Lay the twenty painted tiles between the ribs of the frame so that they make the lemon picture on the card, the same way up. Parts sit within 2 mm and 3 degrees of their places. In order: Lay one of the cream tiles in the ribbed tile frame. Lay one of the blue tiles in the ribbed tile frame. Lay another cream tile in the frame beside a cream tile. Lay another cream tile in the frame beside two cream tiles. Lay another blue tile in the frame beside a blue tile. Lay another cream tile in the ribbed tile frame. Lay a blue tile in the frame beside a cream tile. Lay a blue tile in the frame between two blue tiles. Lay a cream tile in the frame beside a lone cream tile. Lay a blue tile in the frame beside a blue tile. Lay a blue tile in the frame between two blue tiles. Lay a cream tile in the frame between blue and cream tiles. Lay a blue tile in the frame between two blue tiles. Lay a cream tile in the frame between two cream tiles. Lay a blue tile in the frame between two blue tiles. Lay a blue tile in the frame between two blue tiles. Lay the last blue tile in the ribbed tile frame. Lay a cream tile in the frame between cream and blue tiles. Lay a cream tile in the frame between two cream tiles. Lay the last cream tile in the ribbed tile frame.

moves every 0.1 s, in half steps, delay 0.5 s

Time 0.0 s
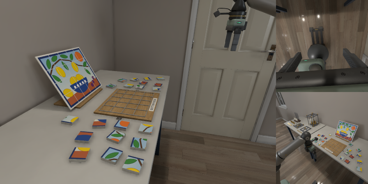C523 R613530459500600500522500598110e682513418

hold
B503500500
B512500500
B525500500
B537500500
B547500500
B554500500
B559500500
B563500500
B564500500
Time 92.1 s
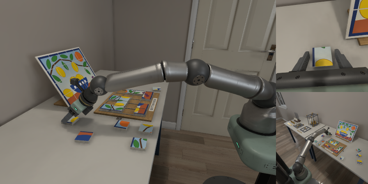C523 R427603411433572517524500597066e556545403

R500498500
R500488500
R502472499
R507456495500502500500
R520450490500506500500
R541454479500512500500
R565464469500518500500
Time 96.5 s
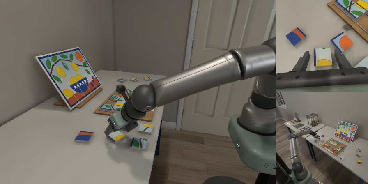C523 R482597385457580543571500571066e593521361

R504508498471500473500
R501508497479500481500
R501508497488500488500
hold
R500502500
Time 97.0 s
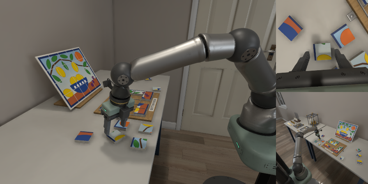C523 R483597384487598513571500571066e579517381

R500502500
hold
hold
hold
R501514502
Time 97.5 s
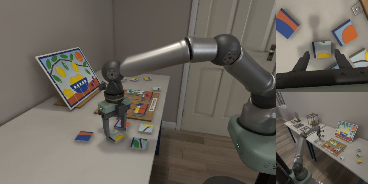C523 R483599384500600500571500571066e571522390

R499526503
R498528501
R500522500
R500512500
R499504498500500500474
hold
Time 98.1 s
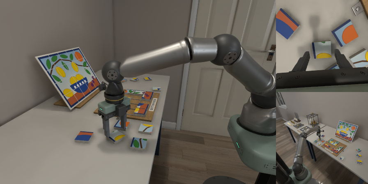C523 R483600384500600500571500571066e571522390

R500500500
hold
R500498500
R500488500
R501472502
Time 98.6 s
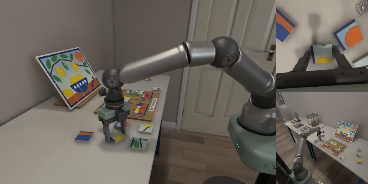C523 R483605384500600500571500571053e570524389

R502456510500496500500
R505448522500492500500
R511454547500484500500
R515466572500476500500e517464530
R518482594500468500500e514464538
R521496608500464500500e512466549
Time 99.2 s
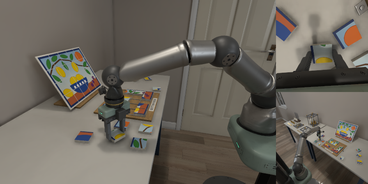C523 R483602384500600500571500571053e571523390

R524500616500462500500e512468554
R524502614500462500500e509474553
R522508599500466500500
R518518584502474499500
R512524556502482499500
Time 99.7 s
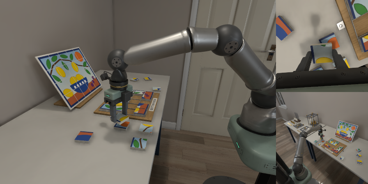C523 R486592399500600500556500583053e574514397

R506524530500490500500
R503520512500496500500
R500512504
hold
hold
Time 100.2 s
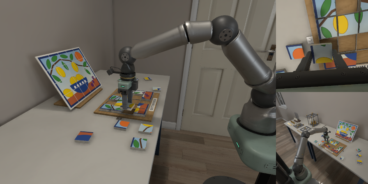C523 R492594428500600500527500596053e576508410

hold
R499506498
R499512498
R500516500
R500514500
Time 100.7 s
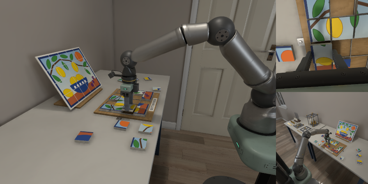C523 R493599432500600500522500597053e575509412

R500510500
R500508500
hold
R500502500500498500510
R500502500500498500507
hold
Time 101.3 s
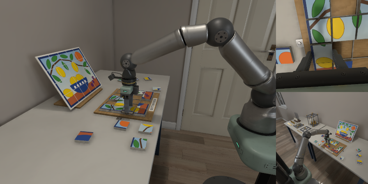C523 R493602432500600500522500597053e575510412

R500500500
R500498500
R500488500
R501476497500500500506
R504464488
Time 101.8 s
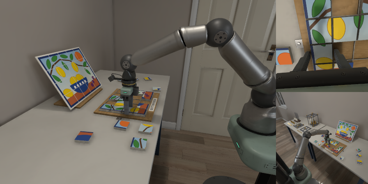C523 R493603432500600500522500598060e574510412

R506458474
R512462445500498500500
R518470414501498502500
R525484383501496502500
R530494368501496502500
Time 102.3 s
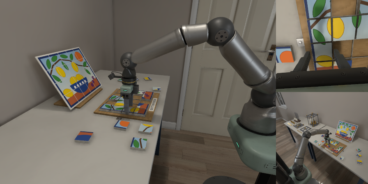C523 R493599431500600500522500598066e575509412

R529500362501496502500
R530502364499496503500e530494442
R526510381499496503500
R524520401501496502500
R514528434
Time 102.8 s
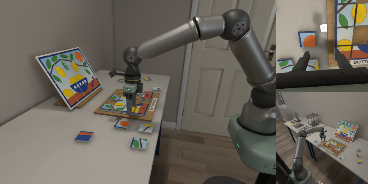C523 R498592409499600500519500598066e582503405

R508530462
R503524486
R500514496
R500506500
hold
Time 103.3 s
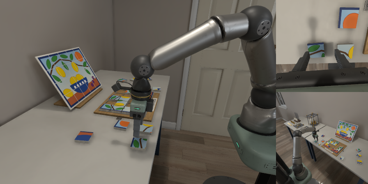C523 R505595376497600501516500599066e590502389

R500500500
hold
R500502500
R500512500
R500522500
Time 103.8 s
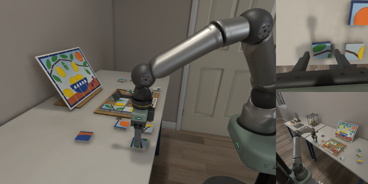C523 R505599374497600501516500599066e589504388

R500524500
R500518500
R500510500
R500504500500500500474
hold
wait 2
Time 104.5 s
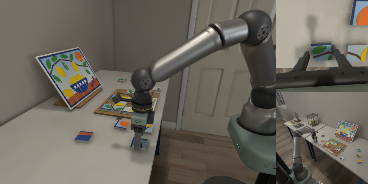C523 R505603374497600501516500599066e588505388

R500498500
R500488500
R498474501
R495458509
R488450524
R476454551
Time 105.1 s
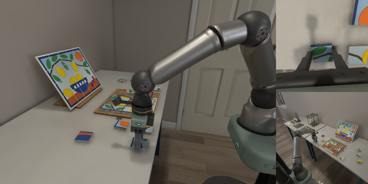C523 R505604374497600501516500599053e587505387

R463466578500502500500
R451482601
R444494616500502500500
R440500622500504500500
R441500624
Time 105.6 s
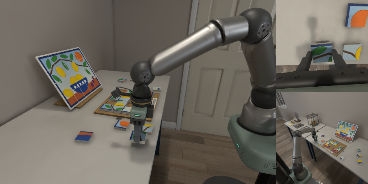C523 R504596376497600501516500599053e589503390

R440502622500502500500
R439502623501504502500e445552555
R439502623501504502500e446562562
R443502619e447572570
R449510608500502500500e452578572
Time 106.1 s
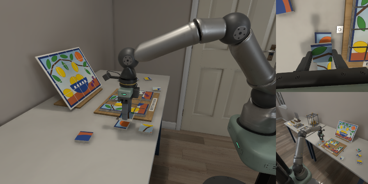C523 R491591404497600501518500598053e579507402

R458518587e458578565
R471522560501502502500e472560546
R483524533e485538526
R492518512e493520509
R497512503e496506502
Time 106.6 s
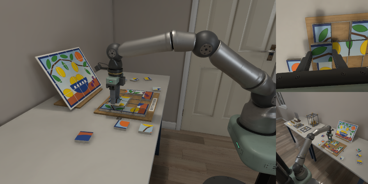C523 R474592438497600501521500598053e564523419

Re497500499
hold
hold
R500500500
hold
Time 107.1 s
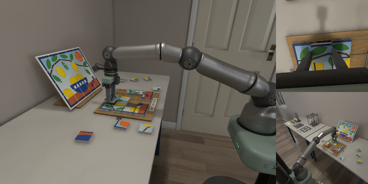C523 R468598452497600501522500598053e557537430

R500506500
R502512499
R502516499
R500512500
hold
R500502500500500500510
R500500500500500500507
